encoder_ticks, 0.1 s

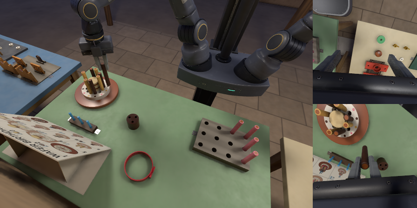R joints 31 15 -9 87 -14 66 -62, 372 -518 250, 0 1 -100, -46 89 0, 17. L joints 17 3 -15 104 -18 64 -25, 331 438 265, 0 0 -100, 0 100 0, 110. Torso joints 579. Base. Camera 813 -169 659, -61 -16 -78, -28 96 3
2401,2220,1948,3035,1890,2800,1338,17,2239,2078,1882,3231,1841,2776,1767,110,579,0,0,2048

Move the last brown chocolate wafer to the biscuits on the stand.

2462,2263,1934,2924,1922,2845,1248,15,2239,2078,1882,3231,1840,2777,1768,110,579,0,0,2048
